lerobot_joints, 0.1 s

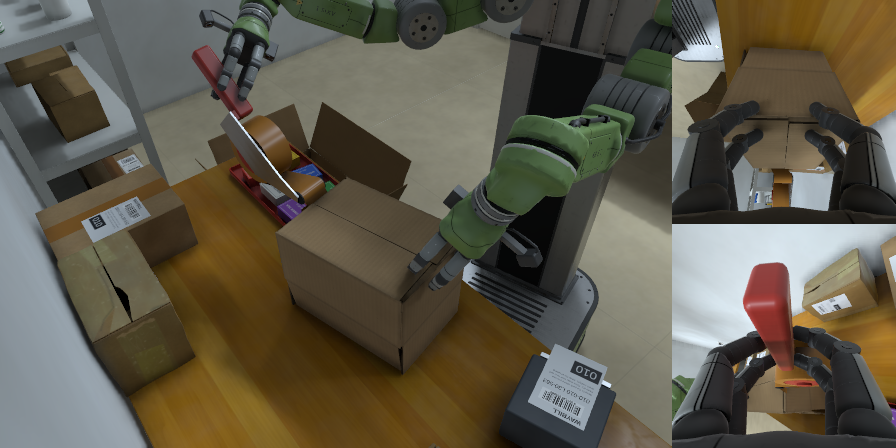R joints 45 -31 96 50 93 -98 115, 556 -363 1094, 85 40 -35, -1 -65 -76, 15, tips 18 -16 147, 18 15 145, -18 17 145, -18 -15 147. L joints -4 11 61 43 84 -144 -110, 572 57 955, 0 -43 -90, 100 -2 1, 55, tips 19 36 147, 18 -35 147, -18 -33 146, -18 34 146. Torso joints 685. Base. Camera 1056 298 1536, -54 -49 -69, -62 78 -7
{"right_j1.pos": 45.0, "right_j2.pos": -30.7, "right_j3.pos": 95.5, "right_j4.pos": 49.9, "right_j5.pos": 92.9, "right_j6.pos": -98.3, "right_j7.pos": 114.7, "right_grip.pos": 12, "right_thumb_x.pos": 18.0, "right_thumb_y.pos": -15.9, "right_thumb_z.pos": 146.7, "right_index_x.pos": 18.4, "right_index_y.pos": 15.1, "right_index_z.pos": 144.9, "right_middle_x.pos": -18.4, "right_middle_y.pos": 16.6, "right_middle_z.pos": 144.9, "right_ring_x.pos": -18.4, "right_ring_y.pos": -14.6, "right_ring_z.pos": 146.8, "left_j1.pos": -3.9, "left_j2.pos": 10.8, "left_j3.pos": 60.8, "left_j4.pos": 43.1, "left_j5.pos": 83.9, "left_j6.pos": -143.7, "left_j7.pos": -109.8, "left_grip.pos": 44, "left_thumb_x.pos": 18.8, "left_thumb_y.pos": 35.5, "left_thumb_z.pos": 146.7, "left_index_x.pos": 18.4, "left_index_y.pos": -35.4, "left_index_z.pos": 146.9, "left_middle_x.pos": -18.4, "left_middle_y.pos": -33.1, "left_middle_z.pos": 145.9, "left_ring_x.pos": -18.4, "left_ring_y.pos": 34.3, "left_ring_z.pos": 146.5, "t1.pos": 684.7, "forward.pos": 0.0, "left.pos": 0.0, "turn_left.pos": 0.0}

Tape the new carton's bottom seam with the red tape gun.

{"right_j1.pos": 35.1, "right_j2.pos": -34.9, "right_j3.pos": 96.6, "right_j4.pos": 68.2, "right_j5.pos": 76.4, "right_j6.pos": -100.2, "right_j7.pos": 119.3, "right_grip.pos": 0, "right_thumb_x.pos": 18.7, "right_thumb_y.pos": 13.6, "right_thumb_z.pos": 130.4, "right_index_x.pos": 18.4, "right_index_y.pos": -22.3, "right_index_z.pos": 122.7, "right_middle_x.pos": -18.4, "right_middle_y.pos": -20.7, "right_middle_z.pos": 124.5, "right_ring_x.pos": -19.4, "right_ring_y.pos": 24.4, "right_ring_z.pos": 122.8, "left_j1.pos": -4.9, "left_j2.pos": 10.4, "left_j3.pos": 58.6, "left_j4.pos": 44.5, "left_j5.pos": 81.2, "left_j6.pos": -142.2, "left_j7.pos": -110.8, "left_grip.pos": 43, "left_thumb_x.pos": 18.8, "left_thumb_y.pos": 35.1, "left_thumb_z.pos": 146.6, "left_index_x.pos": 18.4, "left_index_y.pos": -34.5, "left_index_z.pos": 146.7, "left_middle_x.pos": -18.4, "left_middle_y.pos": -42.1, "left_middle_z.pos": 149.9, "left_ring_x.pos": -18.4, "left_ring_y.pos": 37.3, "left_ring_z.pos": 147.9, "t1.pos": 683.8, "forward.pos": -0.1, "left.pos": 0.1, "turn_left.pos": 0.0}
